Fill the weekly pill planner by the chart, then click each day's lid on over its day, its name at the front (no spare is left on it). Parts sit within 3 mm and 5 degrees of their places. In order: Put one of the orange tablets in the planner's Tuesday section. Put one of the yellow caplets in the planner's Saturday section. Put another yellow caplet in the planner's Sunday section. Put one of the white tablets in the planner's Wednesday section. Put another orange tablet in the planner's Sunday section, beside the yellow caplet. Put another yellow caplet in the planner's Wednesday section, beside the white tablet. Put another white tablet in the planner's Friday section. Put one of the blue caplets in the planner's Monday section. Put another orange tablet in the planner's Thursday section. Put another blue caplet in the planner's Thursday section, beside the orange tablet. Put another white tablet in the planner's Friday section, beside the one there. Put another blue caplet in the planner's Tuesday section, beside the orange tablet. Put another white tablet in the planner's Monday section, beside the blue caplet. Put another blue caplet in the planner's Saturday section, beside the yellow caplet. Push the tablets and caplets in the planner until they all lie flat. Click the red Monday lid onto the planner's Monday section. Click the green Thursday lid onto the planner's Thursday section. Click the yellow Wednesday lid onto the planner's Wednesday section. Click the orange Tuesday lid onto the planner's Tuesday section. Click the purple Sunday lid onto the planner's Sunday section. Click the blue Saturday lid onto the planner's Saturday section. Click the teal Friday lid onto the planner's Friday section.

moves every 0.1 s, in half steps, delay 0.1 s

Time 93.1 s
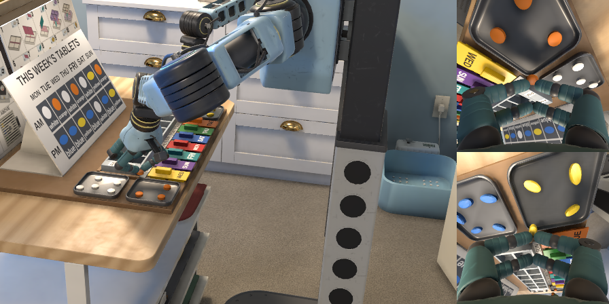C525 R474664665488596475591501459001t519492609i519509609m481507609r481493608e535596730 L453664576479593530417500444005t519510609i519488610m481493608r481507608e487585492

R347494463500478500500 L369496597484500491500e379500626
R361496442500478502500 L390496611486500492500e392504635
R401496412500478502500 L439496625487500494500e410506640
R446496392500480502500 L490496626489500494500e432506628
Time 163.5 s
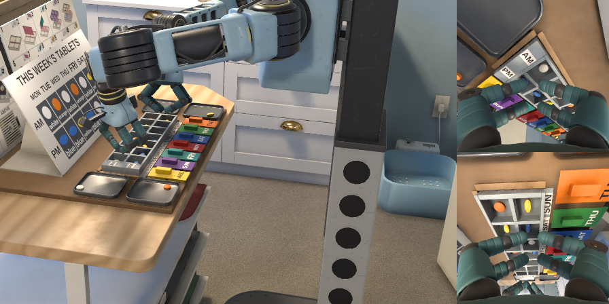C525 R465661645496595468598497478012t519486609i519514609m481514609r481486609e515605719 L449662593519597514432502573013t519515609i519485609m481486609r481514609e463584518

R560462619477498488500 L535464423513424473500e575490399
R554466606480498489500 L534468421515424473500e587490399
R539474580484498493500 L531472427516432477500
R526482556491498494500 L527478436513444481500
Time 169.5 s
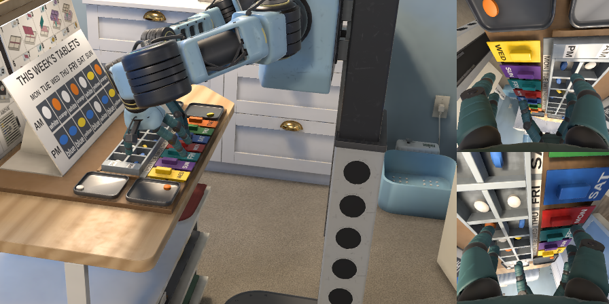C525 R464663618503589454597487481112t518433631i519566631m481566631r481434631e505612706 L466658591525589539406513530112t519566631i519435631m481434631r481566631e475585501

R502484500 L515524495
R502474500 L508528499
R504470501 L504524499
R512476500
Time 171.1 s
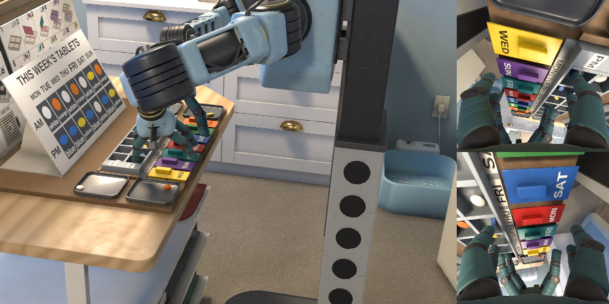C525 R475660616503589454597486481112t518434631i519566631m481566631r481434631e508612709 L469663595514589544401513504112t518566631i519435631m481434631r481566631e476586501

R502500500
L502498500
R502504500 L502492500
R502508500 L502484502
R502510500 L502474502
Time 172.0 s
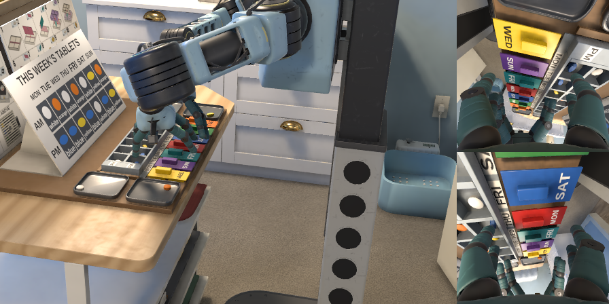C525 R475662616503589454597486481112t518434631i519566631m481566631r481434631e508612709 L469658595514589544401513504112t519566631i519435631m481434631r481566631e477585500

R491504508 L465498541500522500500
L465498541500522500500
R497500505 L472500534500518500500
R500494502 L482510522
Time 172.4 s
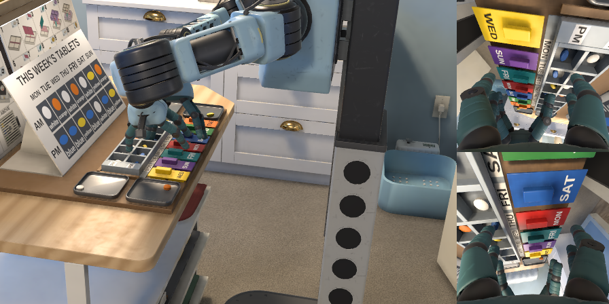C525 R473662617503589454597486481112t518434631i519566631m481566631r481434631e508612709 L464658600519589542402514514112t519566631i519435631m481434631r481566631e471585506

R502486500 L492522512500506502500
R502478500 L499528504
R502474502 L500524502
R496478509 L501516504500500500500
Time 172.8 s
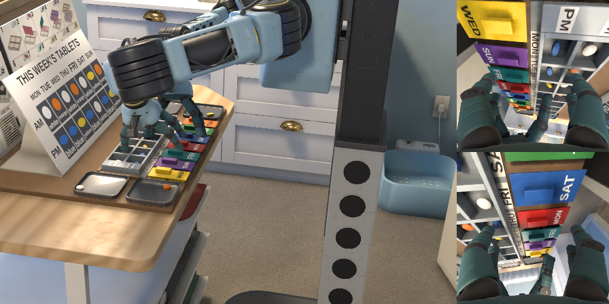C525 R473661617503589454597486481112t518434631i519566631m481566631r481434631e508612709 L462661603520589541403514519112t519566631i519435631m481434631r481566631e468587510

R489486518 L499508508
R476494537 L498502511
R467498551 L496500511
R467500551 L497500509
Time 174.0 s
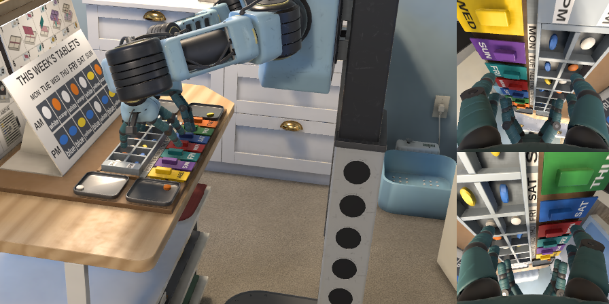C525 R466662627504589454597486481112t518434631i519566631m481566631r481434631e511610713 L461658604520589541403514518112t519566631i519435631m481434631r481566631e467586511

R498500511 L555498514500466500500
R499500508 L555498514500466500500
L547500512500472500500
R500492502 L530510507
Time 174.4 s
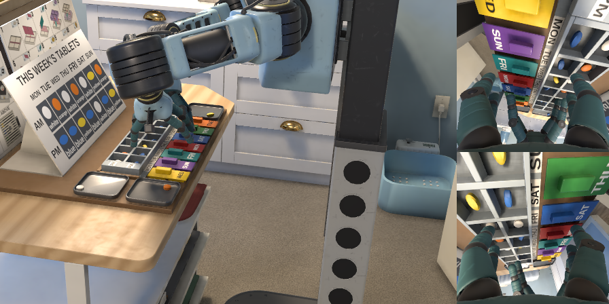C525 R466663628503589454597486481112t518434631i519566631m481566631r481434631e511610713 L468658606514589543401513504112t519566631i519435631m481434631r481566631e468585510

R500484500 L517522505
R500474500 L509528503
R504470499 L504526501
R511476496
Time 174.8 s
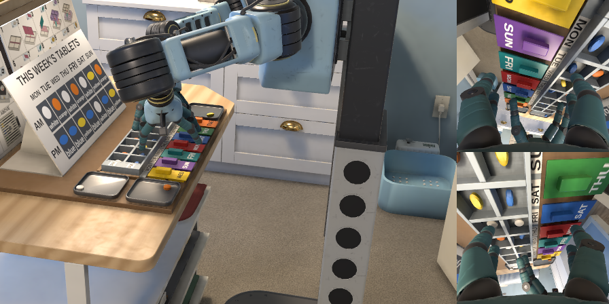C525 R466661629503589454597486481112t518434631i519566631m481566631r481434631e511609714 L471660607511589544401514497112t519566631i519435631m481434631r481566631e468587511

R523486494 L501508496500502500500
R541494489 L501502486500516500500
R556498484 L503500473500532500500
R556498484 L502500465500544500500
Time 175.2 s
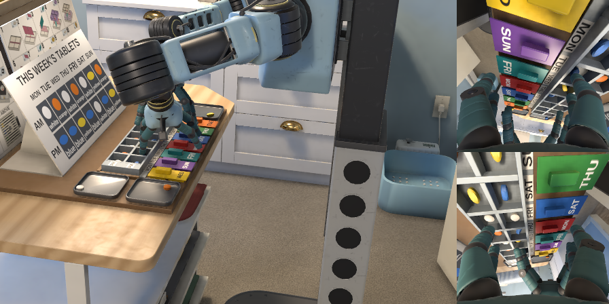C525 R469658627503589454597487480112t518434631i519566631m481566631r481434631e512609715 L471663606512589544401514500112t518566631i519435631m481434631r481566631e468587510

R546500486 L503500461500550500500
R531512490 L498500466500556500500
R515524495 L495498472502556500500e495494507
R508528499 L495498485502542500500e492492510
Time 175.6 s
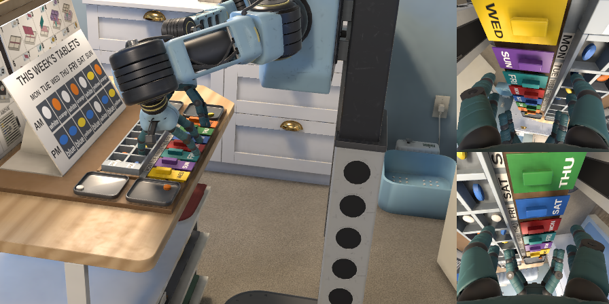C525 R476658625503589454597487480112t518434631i519566631m481566631r481434631e514609716 L471663601522589540404513523112t518566631i519435631m481434631r481566631e470587508

R502524502 L499498492
R503516504 L502492498
R501508504 L502484498t500501499
R501502506 L502474500498502500500
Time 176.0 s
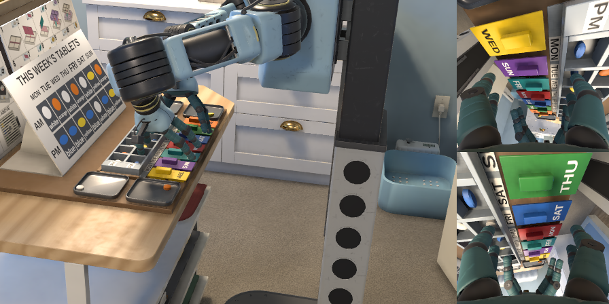C525 R476662625504589454597486481112t518434631i519566631m481566631r481434631e515611715 L471662599529589536409513540112t519566631i519435631m481434631r481566631e469586509

R499500506 L502470500
R499500506 Lt500500501
L502486500t500499501
hold
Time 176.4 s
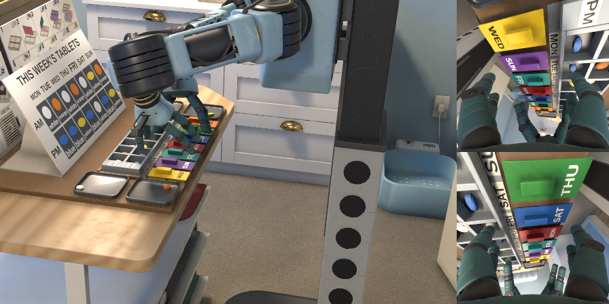C525 R476663626503589454597486481112t518434631i519566631m481566631r481434631e515610716 L471658599529589535410513541112t519567631i519435631m481434631r481566631e469584509

hold
hold
hold
L497500509500496500500
R502498500 L493500518500492500500
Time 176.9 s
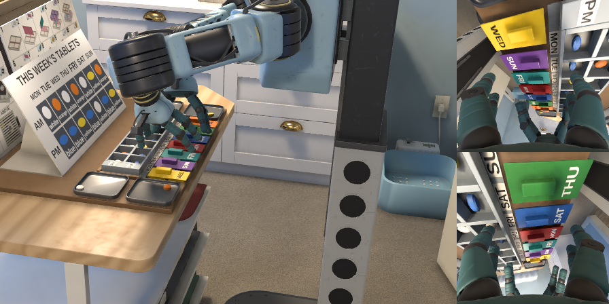C525 R476663626503589454597487481112t518434631i519566631m481566631r481434631e515610716 L471658599529589535410513541112t519566631i519435631m481434631r481566631e469584509

R502492500 L486500537500484500500
R502484500t501501501 L479498553500476500500
R502476500e492486503 L475498565500472500500
R500472502 L474498568500470500500
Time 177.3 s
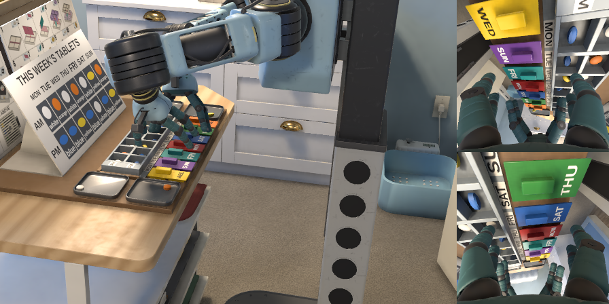C525 R476661626503589454597486481112t519434631i519566631m481566631r481434631e515610716 L468658604526589537407514533112t519566631i519435631m481434631r481566631e467584512

R496476509500502500500t499500500 L478498557502474502500
R483484519500506500500 L483502542502480502500
R468494536500512500500 L490512524
R454498551500516500500 L496524511
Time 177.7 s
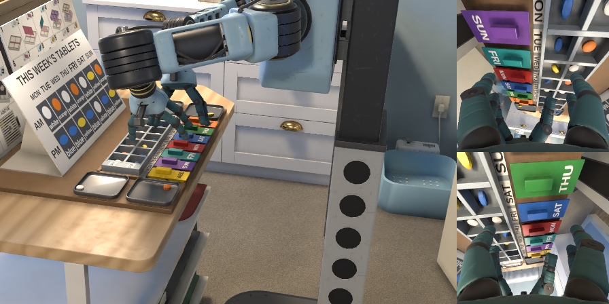C525 R474658628503589454597486479112t518434632i519566631m481566631r481434631e515608717 L464658613521589541403514520112t519566631i519435631m481434631r481566631e463585518

R453500553500516500500 L501528504500498500500
R461502544500514500500 L500524502
R477512529 L498514500
R488522514 L496506501
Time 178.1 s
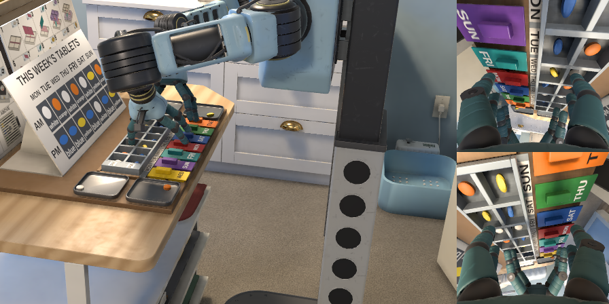C525 R467658636499589454595486471112t518434632i519566631m481566631r481434631e517606719 L464662614521589541403514519112t519566631i519435631m481434631r481566631e462587520

R497526505 L496502503
R500524500 L494500503
R502516500
R502508502500498500500 Lt500501499
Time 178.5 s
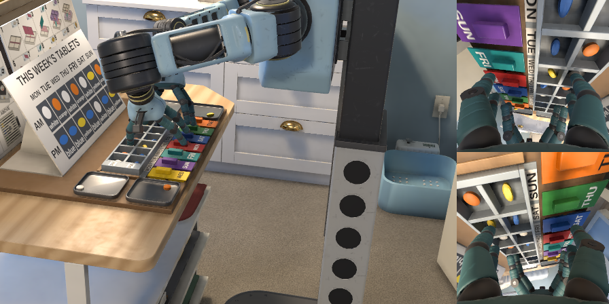C525 R466662637499589454594486470112t518434632i519566631m481566631r481434631e518607719 L463662615520589541403514519112t518566631i519435631m481434631r481566631e462587521

R506502509500488500500 L500492500
R511500518500474500500t501500499 L502484500
R512500520500466500500 L502474500
R511500516500464500500 L504472499
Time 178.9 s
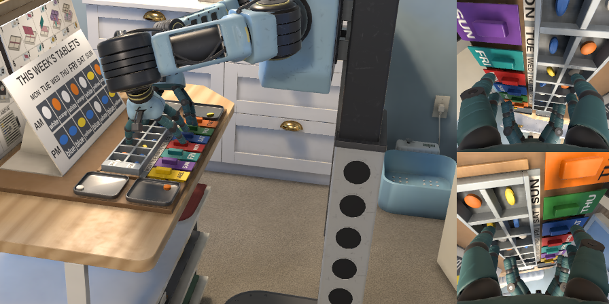C525 R467663638502589454596486477112t518434631i519566631m481566631r481434631e518607719 L463661615520589541403514519112t518566631i519435631m481434631r481566631e462587521

R508500509500472500500 L510476498
L520486498
R504492499 L536492497
R504484499t500500501 L548498497
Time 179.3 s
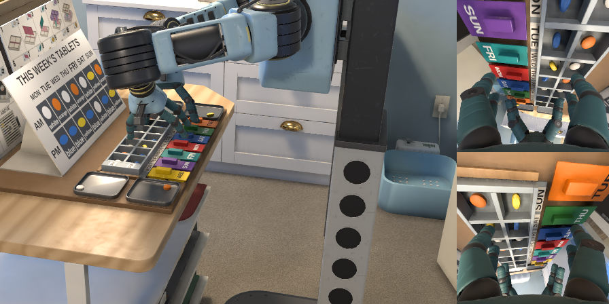C525 R468663640508589455599486491112t519434630i519566631m481566631r481434631e517606719 L464658615520589541403514519112t518567631i519435631m481434631r481566631e462585520

R502474500 L550498497e500492500
R504470499 L542500498e500494498
R509476496500504500500 L526508499
R521486492500506500500 L514516499
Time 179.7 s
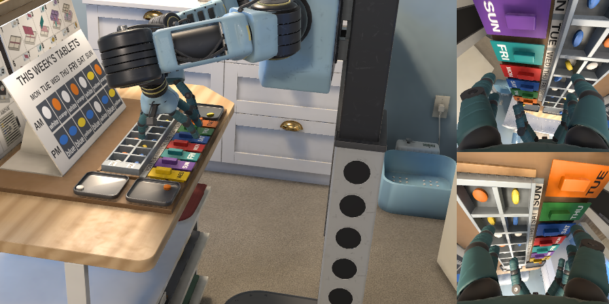C525 R468659640509589455599486492112t519434631i519566631m481566631r481434631e517605720 L471658614520589541403513519112t518567631i519435631m481434631r481566631e462584519

R536494485500512500500 L506520499
R549498481500516500500 L504518499
R551498481500516500500 L504512499
R544500484500514500500
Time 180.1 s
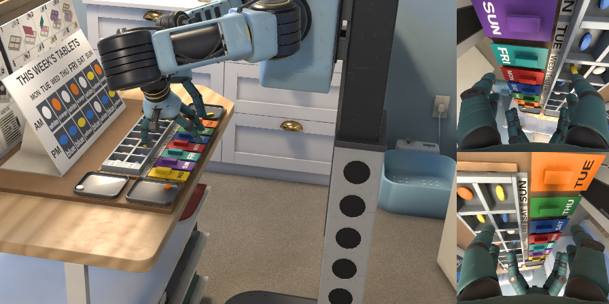C525 R474658638506589455598486485112t519434631i519566631m481566631r481434631e519605721 L472661614521589541403514519112t518567631i519435631m481434631r481566631e462586520

R528506489 L504504499
R515516495 L504504501
R506520499 L507504503
R504520499 L509502503
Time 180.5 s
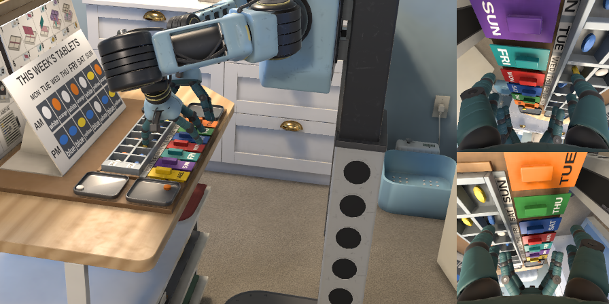C525 R478659637503589454597486481112t519434631i519566631m481566631r481434631e522605722 L473662615521589541403514519112t518567631i519435631m481434631r481566631e462586520

hold
Lt500499501
R504504497 L504494499
R508502497 L504488499
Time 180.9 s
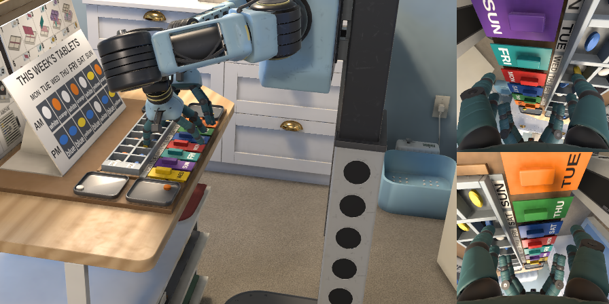C525 R478662636503589454597486481112t519434631i519566631m481566631r481434631e522606722 L473662615520589541403514519112t518567631i519435631m481434631r481566631e462586520

R511504496 L502480500
R513502496 L502472500
L501470494
Rt500502500 L497470486
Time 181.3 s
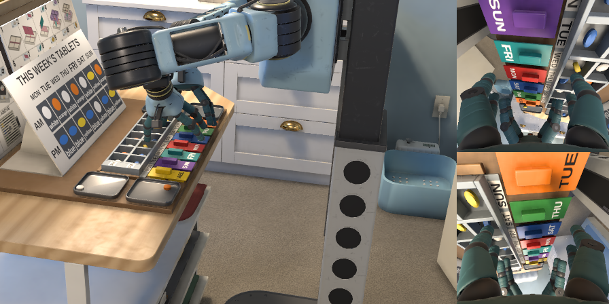C525 R479662636503589454597487481112t519432631i519566631m481566631r481434631e523606722 L473659615520589541403514519112t518566631i519435631m481434631r481566631e462585520

R506496499 L491468463
R504490499t500503501 L483464438
R502480500 L473466405
R502472500t500500501 L464470380
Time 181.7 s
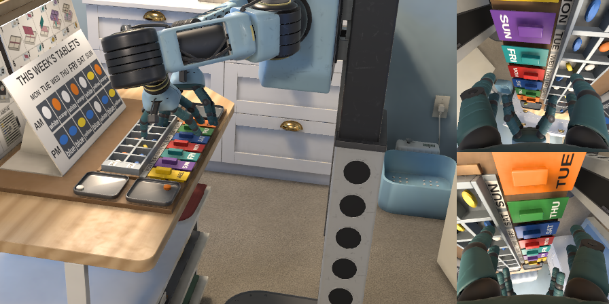C525 R480661636503589454597487481112t519434631i519566631m481566631r481434631e523606722 L471654609520589541403514518112t518566631i519435631m481434631r481566631e465583515

R503470504t500499500 L459476361
R503468514 L456480358
R503466538 L460484367
R502462565 L465486386
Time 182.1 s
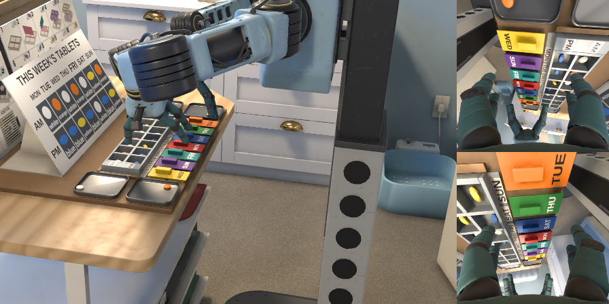C525 R480657637503589454597486481112t519434631i519566631m481566631r481434631e523604723 L465650588520589542403513518112t518566631i519435631m481434631r481566631e478581498

R500464600 L474488415
R498466622 L483492442
R497472627 L492496467
R497476616
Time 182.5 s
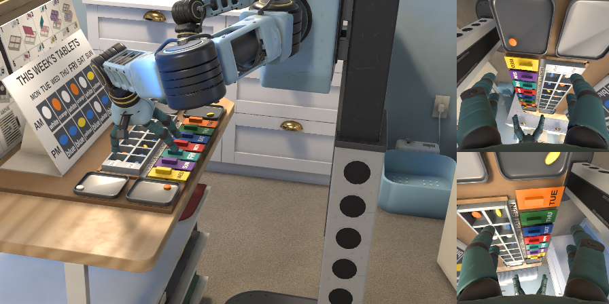C525 R480651654503589454597487481112t519434631i519566631m481566631r481434631e535595730 L460648574520589541403513519112t518566631i519435631m481434631r481566631e490580490

R496484590
R499488561
R501494536
hold
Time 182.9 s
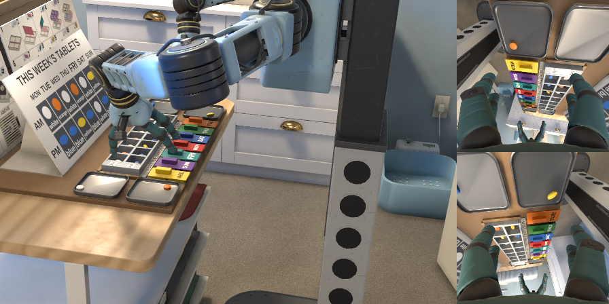C525 R479648666503589454597486481112t519434631i519566631m481566631r481434631e541591732 L460648574520589541403514519112t518566631i519435631m481434631r481566631e490580489

hold
hold
hold
R502502487 L506502509
R501504473500502500500 L510504523
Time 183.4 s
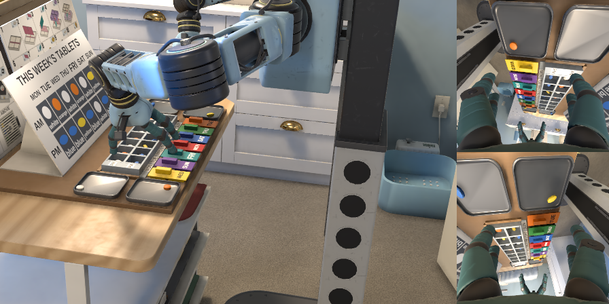C525 R479648667503589454597486481112t519434631i519566631m481566631r481434631e542590732 L460648574520589541403514519112t518566631i519435631m481434631r481566631e490580489

R503510447500506500500 L519510547500496500500e465498521
R502516420500510500500e457526487 L527516572500494500500e449498534
R502524388500516500500 L538524599500490500500e430504551
R500528368500518500500 L546530618500490500500e415506568
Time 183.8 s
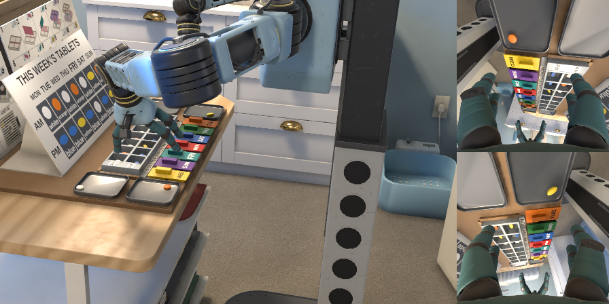C525 R479650661503589454597486478112t519434631i519566631m481566631r481434631e539593731 L462650580520589541402514517112t518566631i519435631m481434631r481566631e486580492

R502530365500518500500 L546534620500490500500
R502530378500516500500 L542532608502490500500
R504528408500514502500 L533528581502492502500
R505526436 L524526555
